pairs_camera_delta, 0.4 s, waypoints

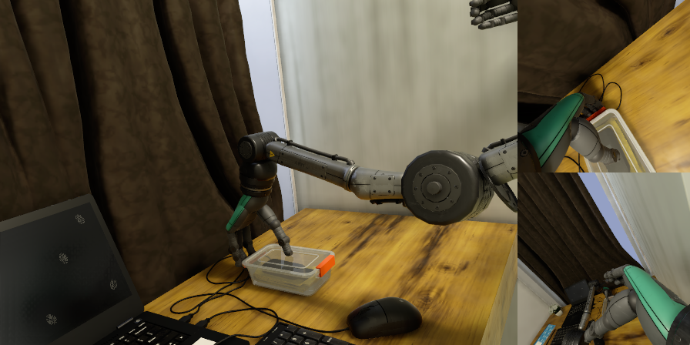R 426 -288 717, -71 51 -48, -64 -19 75, 96, tips 15 -12 123, 21 106 124, 4 106 125, -13 107 122, -28 104 102. L 19 163 835, 42 90 -3, 71 -35 -62, 74, tips 14 2 124, 21 -86 125, 4 -89 125, -12 -87 122, -27 -90 109. Camera 368, -13 -97 -20

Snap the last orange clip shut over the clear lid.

R: position x=-2 y=+1 z=+1 rotation rx=+0.0 ry=+0.0 rz=-0.1 | L: position x=-1 y=-2 z=-1 rotation rx=+6.4 ry=-2.8 rz=+9.1 grip=-15 thumb thumb_x=+1 thumb_y=-13 thumb_z=+1 index index_x=+0 index_y=+2 index_z=+0 middle middle_x=+0 middle_y=+1 middle_z=+0 ring ring_x=+0 ring_y=+0 ring_z=+0 little little_x=+0 little_y=+0 little_z=+0
